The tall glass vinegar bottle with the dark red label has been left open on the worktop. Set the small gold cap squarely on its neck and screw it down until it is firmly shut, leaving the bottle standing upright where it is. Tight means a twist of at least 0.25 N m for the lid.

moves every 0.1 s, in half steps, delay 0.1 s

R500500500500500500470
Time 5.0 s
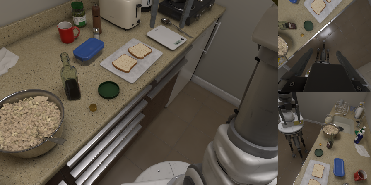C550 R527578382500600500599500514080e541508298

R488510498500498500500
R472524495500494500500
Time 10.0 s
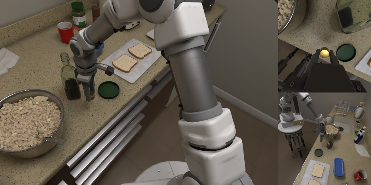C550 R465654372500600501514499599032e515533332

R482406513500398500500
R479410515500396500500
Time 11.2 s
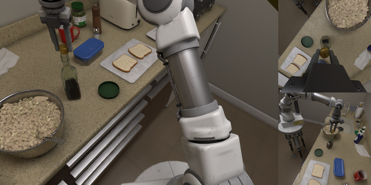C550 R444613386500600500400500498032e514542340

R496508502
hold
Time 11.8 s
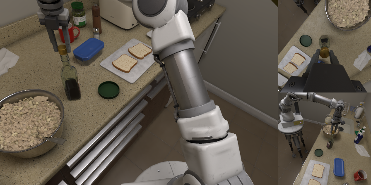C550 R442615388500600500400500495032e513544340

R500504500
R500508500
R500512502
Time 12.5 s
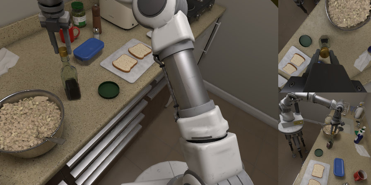C550 R442617388500600500400500495032e513544341

R500512500
R500514500
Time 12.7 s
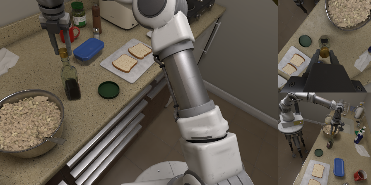C550 R442618388500600500400500495032e513545341

R500514500
R500514500
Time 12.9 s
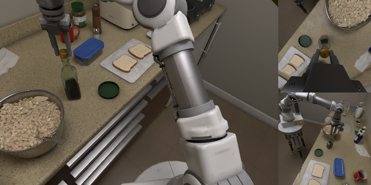C550 R442620388500600500400500495032e513545341

R500512500
R500512500
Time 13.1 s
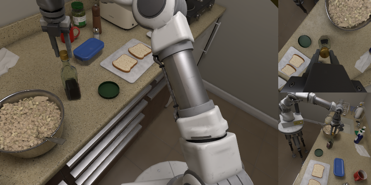C550 R442621388500600500400500495032e513545341

R500512500
R500500500
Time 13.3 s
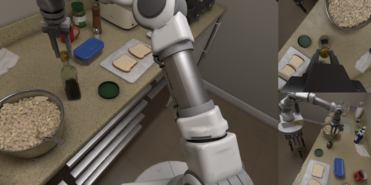C550 R442622388500600500400500495032e513545342

hold
hold
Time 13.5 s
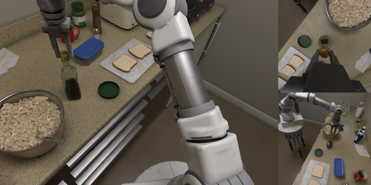C550 R442622388500600500400500495032e513545342

hold
hold
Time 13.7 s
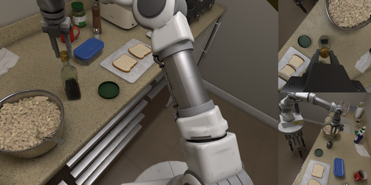C550 R442622388500600500400500495032e513545342

hold
R500500500500502500500
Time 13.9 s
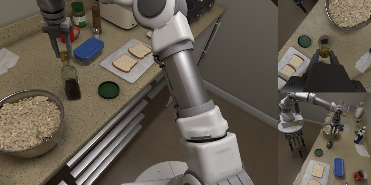C550 R442622388500600500400500495032e513545342

R500506500500518500500
R500510500500540500500
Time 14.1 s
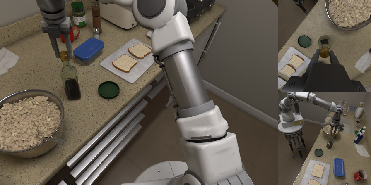C550 R442622388500600500400500495032e513545342

R500516500500568500500
R500522500500588500500
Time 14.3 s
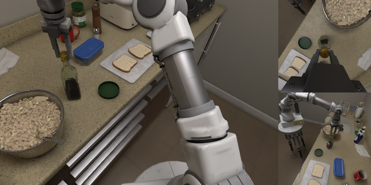C550 R442622388500600500400500507032e513545341

R500524500500600500500
R500526500500602500500
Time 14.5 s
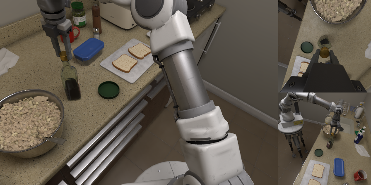C550 R442622388500600500404500528032e512544340

R500526500498604500500
R498526500498604498500
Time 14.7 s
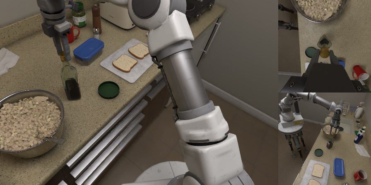C550 R442622388500600501424499565032e510543338

R500526500498606498500
R500528500500604500500
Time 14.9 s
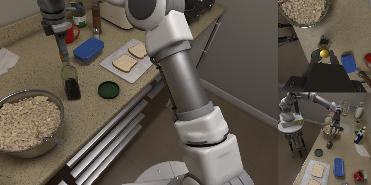C550 R442622388500600500452500588032e509542337

R500528500500604500500
R500528500498604500500
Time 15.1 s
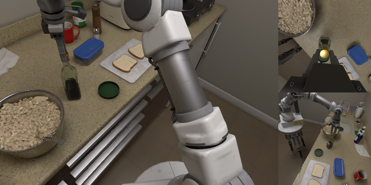C550 R442622388500600501485499599032e507541335

R500528500498604500500
R500528502498604500500
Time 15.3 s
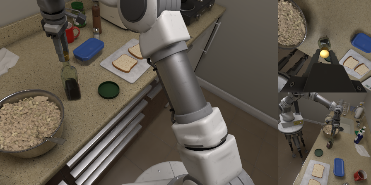C550 R442622388500600501512499599032e506540334

R500528502498606498500
R500528502498606498500
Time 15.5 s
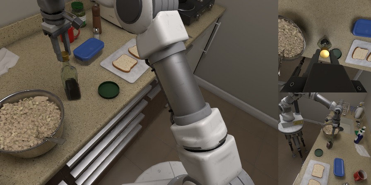C550 R442622388499600501546500589032e504540332

R500528500498604500500
R500528500500604500500
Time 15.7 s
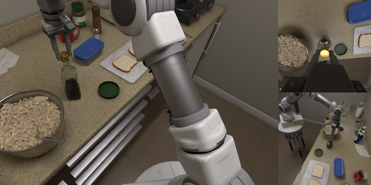C550 R442622388500600500580500560032e503539331

R500528502498606500500
R500528502498604500500
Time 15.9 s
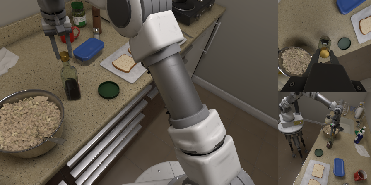C550 R442622388500600501593500537032e501539329

R500528502498604500500
R500528500500604500500
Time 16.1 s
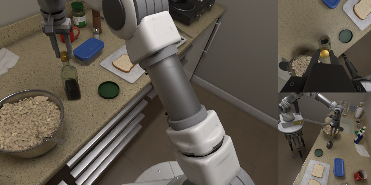C550 R442622388500600500600500494032e499539328

R500528500500604500500
R500528502498606500500
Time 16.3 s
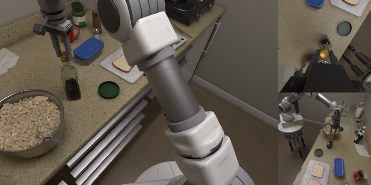C550 R442622388500600501592500460032e498539326

R500528502498596500500
R500528500500582500500
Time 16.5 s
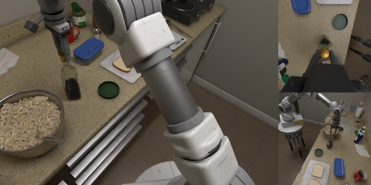C550 R442622388500600500572500431032e496539325

R500528500500566500500
R500528502498554500500
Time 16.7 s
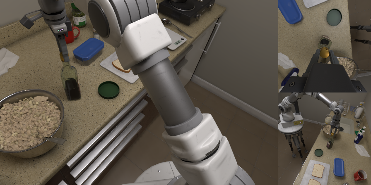C550 R442622388500600500549500413032e495539324

R500528502498546500500
R500528500500540500500
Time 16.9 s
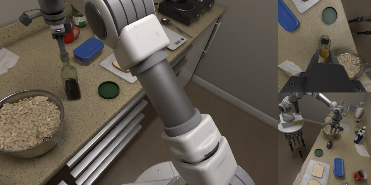C550 R442622388500600500532500405032e494539323

R502528500500536500500
R502528500498530498500
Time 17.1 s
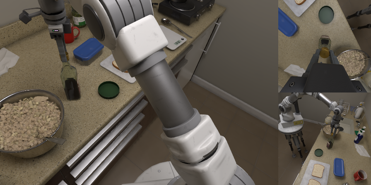C550 R442622388499600501519501402032e493539322

R502528498498526498500
R500528498498520498500
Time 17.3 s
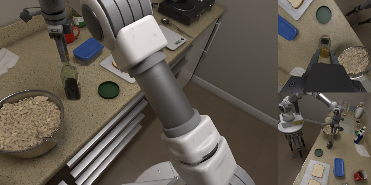C550 R442622388499600501509501400032e493539322

R500528498498514498500
hold
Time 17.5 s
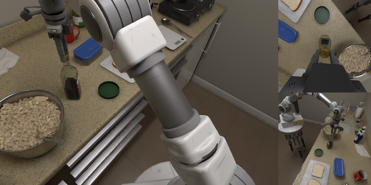C550 R443622388499600501502501400032e493539322

hold
R502528498
